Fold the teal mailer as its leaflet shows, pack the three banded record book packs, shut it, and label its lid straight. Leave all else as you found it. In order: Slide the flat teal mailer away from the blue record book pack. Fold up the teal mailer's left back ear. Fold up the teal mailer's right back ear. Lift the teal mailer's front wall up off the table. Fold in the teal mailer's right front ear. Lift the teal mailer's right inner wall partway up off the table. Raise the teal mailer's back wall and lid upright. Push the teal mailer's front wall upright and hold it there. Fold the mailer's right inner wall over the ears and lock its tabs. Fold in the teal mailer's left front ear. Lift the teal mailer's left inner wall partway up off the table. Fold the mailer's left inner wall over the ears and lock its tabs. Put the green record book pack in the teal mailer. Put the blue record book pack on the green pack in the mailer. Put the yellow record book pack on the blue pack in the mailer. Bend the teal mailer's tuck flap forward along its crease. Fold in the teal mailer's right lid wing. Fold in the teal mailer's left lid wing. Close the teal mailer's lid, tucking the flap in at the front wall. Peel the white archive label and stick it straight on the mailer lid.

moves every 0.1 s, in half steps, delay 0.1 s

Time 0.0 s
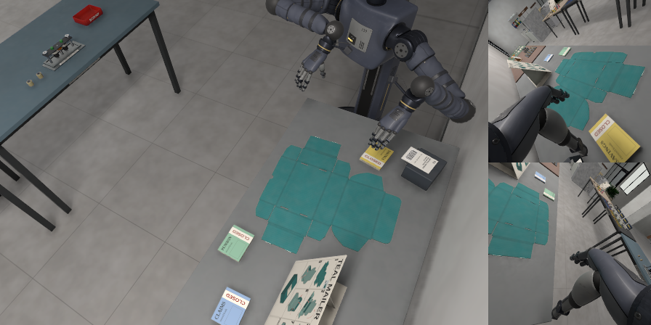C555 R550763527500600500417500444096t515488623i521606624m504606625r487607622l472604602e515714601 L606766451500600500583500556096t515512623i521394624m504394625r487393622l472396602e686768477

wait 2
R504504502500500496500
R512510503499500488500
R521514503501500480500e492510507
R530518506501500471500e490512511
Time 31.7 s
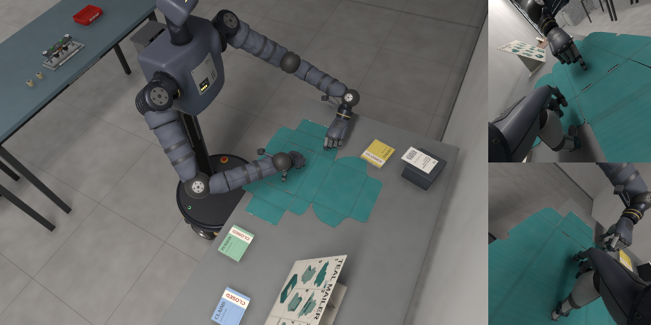C555 R521811450501600500556499583074t515486622i515606623m506544575r490540567l479539560e435760404 L564810476493599488552514584027t516482606i516424607m506456575r490460566l479461559e527756553

Rt500503501
hold
Rt500504501
Ri501500500
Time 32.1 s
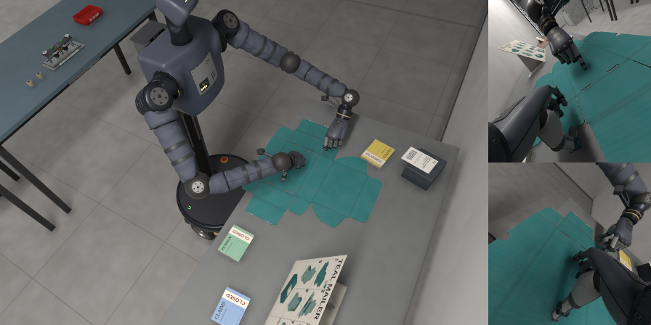C555 R521811450501600500556499583074t515486622i515605623m506544575r490540567l479539560e434761404 L564810476493599488552514584028t517483606i516424607m506456575r490460567l479461559e527756553

Rt501505502i501498501
Ri501497501
Ri500495502
Rt500506502i500494502
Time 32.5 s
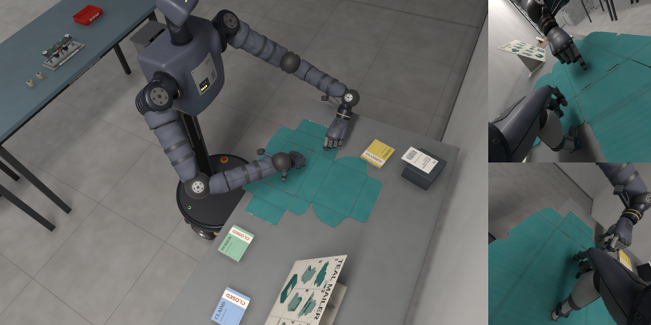C555 R521811450501600500556499583074t515486622i515605624m506544575r490540567l479539560e434761404 L564810476493599488552514584028t517483606i516424607m506456575r490460567l479461559e527756553

Ri500493502 L505504498
Rt501507502i501492502
Ri501492502 L504502497
Rt501508502i501491502
Rt501509503i501490503
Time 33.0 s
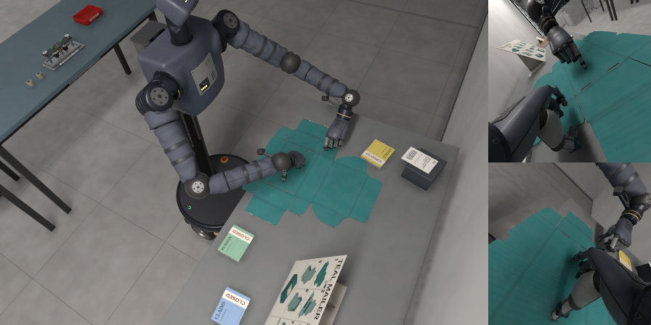C555 R521811450502600501555499583074t515485622i515604624m506544575r490540567l479539560e434761404 L565811476493599488552514584028t517483606i516424607m506456575r490460567l479461559e528756553

Ri501489503
Rt501510503i501487503
hold
Rt501511503
Rt500511503 L500510500
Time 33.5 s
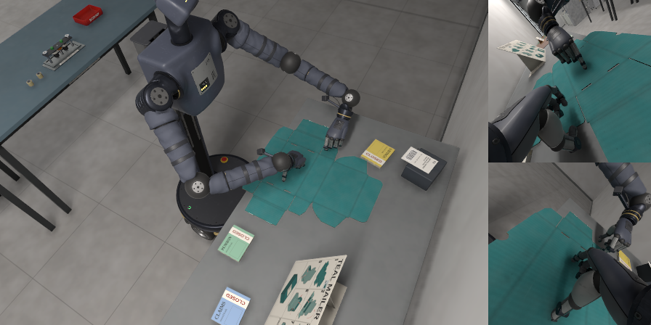C555 R521811450502600501555498583073t515485622i515603624m506544575r490540567l479539560e434761404 L565810476493599488552514584028t517483606i516424607m506456575r490460567l479461559e528756552

Rt500512504 L496524505500498500500
L494526504500496500500
Rt500513504 L495514497
L495506488
